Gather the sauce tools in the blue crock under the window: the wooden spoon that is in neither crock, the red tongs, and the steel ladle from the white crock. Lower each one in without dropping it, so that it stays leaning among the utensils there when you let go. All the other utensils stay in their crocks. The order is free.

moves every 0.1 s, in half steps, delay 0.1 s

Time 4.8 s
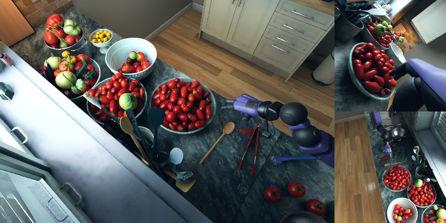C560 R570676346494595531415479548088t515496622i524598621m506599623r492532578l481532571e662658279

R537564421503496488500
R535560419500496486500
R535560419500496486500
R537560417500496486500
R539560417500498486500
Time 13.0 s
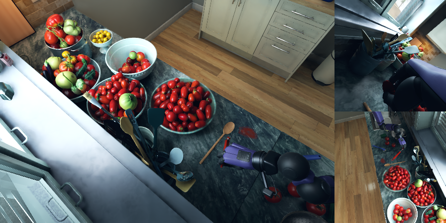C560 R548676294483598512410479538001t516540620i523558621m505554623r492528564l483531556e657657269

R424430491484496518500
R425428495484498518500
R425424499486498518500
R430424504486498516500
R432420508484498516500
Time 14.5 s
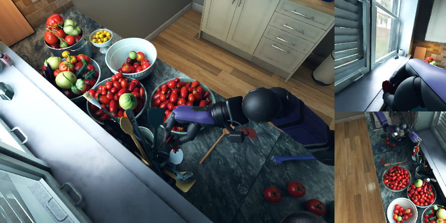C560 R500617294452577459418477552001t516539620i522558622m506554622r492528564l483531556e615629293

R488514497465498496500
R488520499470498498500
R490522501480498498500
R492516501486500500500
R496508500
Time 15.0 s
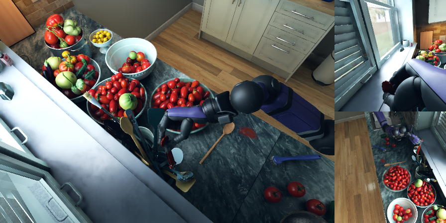C560 R496620293454565440417492555002t515539621i522557621m506554622r492528564l483531556e612624298

hold
hold
R502506500500498504500
R504514500499498510500
R504526496498496514500t497519491
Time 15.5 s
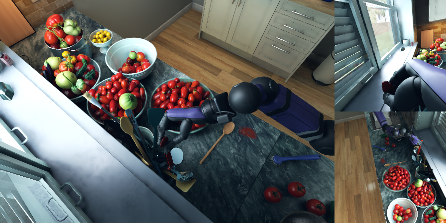C560 R496621293453563438417492555002t515539621i522557621m506554622r492528564l483531556e613625299

R503534488496494519500
R500542486496494517500
R498548486495498513500
R495550491495500507500
R497556492
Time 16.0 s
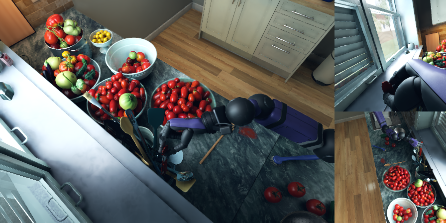C560 R496631290448555435417483552002t515539621i522557621m506554622r492528564l483531556e620633295

R495554495502502498500
R495556491505502495500
R494552487507504493500
R494552485509504491500
R494552485511502491500
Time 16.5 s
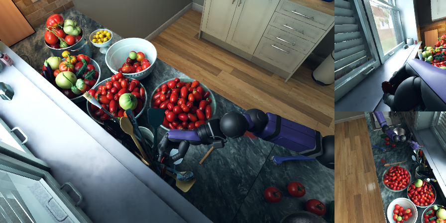C560 R495646288449558437417484553002t515539621i522557621m506554622r492528564l483531556e622637292

R493548489509502491500t497518492i499490496
R495542493507504493500
R498540496
R498538498504502498500
R498536500
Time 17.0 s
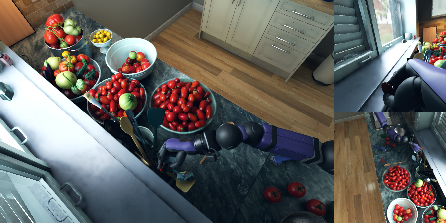C560 R494657286451565442417486554002t514538621i522556621m506554622r492528564l483531556e623638288

R500534500504502500500
R504534500504504500500
R507524495506504503500
R511520493507502505500
R511514491507500505500
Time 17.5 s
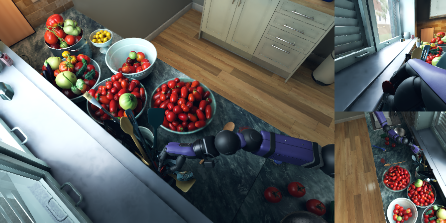C560 R495666285449567446418483555002t515539621i522557621m506553622r492528564l483531556e624640286

R507512495504500504500
hold
R504510498
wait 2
R502506502t496514494i500491497m499489494r500500499
R500502504t499505498i500497499m500496498r500500499
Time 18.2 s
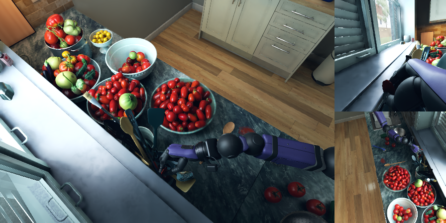C560 R495666284447567447419479555002t516539621i522557621m506554622r492528564l483531556e627642284

R500502504500500500500t500499500i500501500m500501500r499500500
R500502500t500498500i499502500m500502500r499500500
Rt499497500i499503500m500503500r500500499
Rt499496500i500503500m500503499r500500499
Rt498486500i501515501m500512499r500500503l500500506
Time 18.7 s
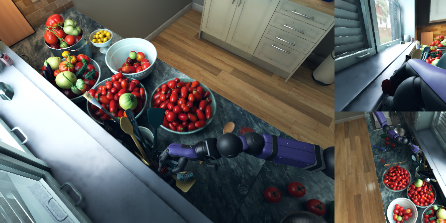C560 R495666285447567447419479555011t517535621i522562622m506558623r492528564l483531556e626641285

Rt498475500i501527501m500526499r500502510l500499507
Rt498466498i501534497m500533497l500500507
Rt499469497i501533494m500534496r500501505l500501509
Rt500485499i501526491m500515500r500501505l500502507
Rt500499501i501516493m500502502r500501503l500502506
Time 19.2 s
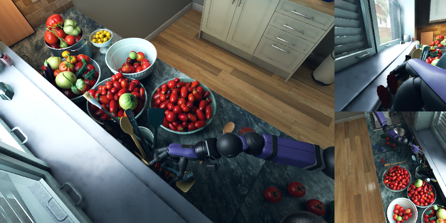C560 R495666285447567447419479555090t515497620i523604619m506598620r492530574l482531566e626641285

Rt500506502m500494503r500501503l500501502
Ri501500500l500501502
Ri500487506m500496501
Ri500483507
Ri499482506m500497500
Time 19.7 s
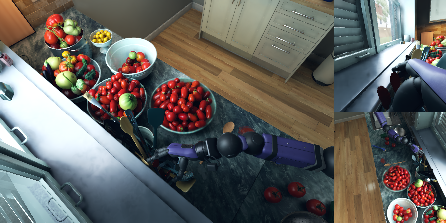C560 R495666285447567447419479555086t515501622i525609617m506595623r492531578l482532570e626641285

Ri499485505m500499500
Ri498487503m500500499
Ri498489502
R502502500m500501500
R504496502i499494501
